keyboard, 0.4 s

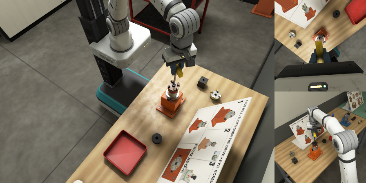R 112 580 461, 0 100 1, -96 0 -29, 17. Base. Camera 864, -7 84 54, 100 8 0

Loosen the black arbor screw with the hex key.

> r2 e43 x17
